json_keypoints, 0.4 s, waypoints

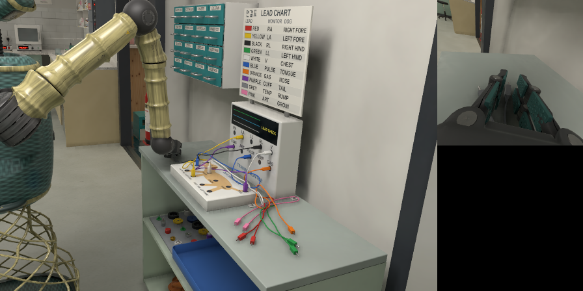R 712 74 796, 56 75 -36, 80 -60 0, 23. Base. Camera 55 -1498 1328, 47 84 -29, 88 -48 4
{"arm": {"points": [644.8, -15.6, 839.8, 694.3, 87.0, 796.2, 728.8, 61.4, 796.3]}, "base": [0.0, 0.0, 0.000]}

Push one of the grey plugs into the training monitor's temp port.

{"arm": {"points": [644.8, -15.7, 831.3, 694.3, 86.8, 787.7, 728.8, 61.2, 787.8]}, "base": [0.1, 0.0, 0.000]}
